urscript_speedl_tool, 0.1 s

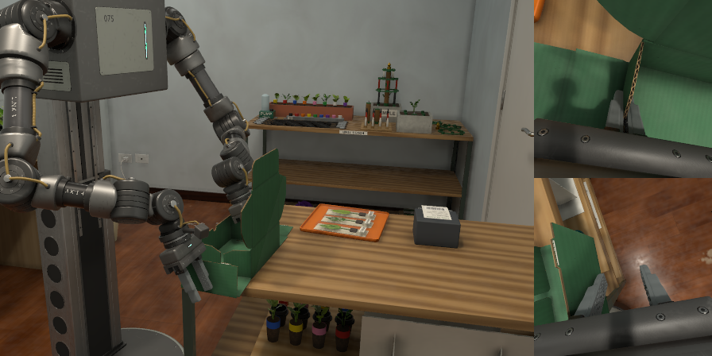R -140 569 1054, 41 90 -14, -34 1 -94, 49. L -12 572 1368, 43 89 -16, -32 -2 -95, 3. Base. Camera 1350, 0 28 96, 100 -2 0

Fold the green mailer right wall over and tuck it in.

speedl(in_tool([0.001, -0.019, -0.011, 0.00, 0.00, 0.00]), a=5) # right
rq_move(139) # right
speedl(in_tool([0.000, 0.000, 0.000, 0.00, 0.00, 0.00]), a=5) # left
rq_move(255) # left
set_base([0.000, 0.000, 0.00])
